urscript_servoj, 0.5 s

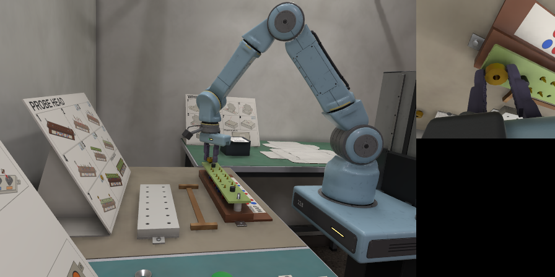R joints 14 32 -19 115 5 42 87, 460 -211 71, -1 0 -100, -63 78 1, 26. Torso joints 448. Base. Camera 680 713 306, -22 -96 -17, -97 22 7
servoj([0.2384, 0.5503, -0.3242, 2.0064, 0.0928, 0.7394, 1.5244])
rq_move(163)
set_torso([0.448])
set_base([0.000, 0.000, 0.0000])

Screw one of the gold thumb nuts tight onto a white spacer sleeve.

servoj([0.0009, 0.6053, -0.6711, 2.0435, 0.3764, 0.8136, 2.3419])
rq_move(254)
set_base([0.000, 0.000, 0.0001])
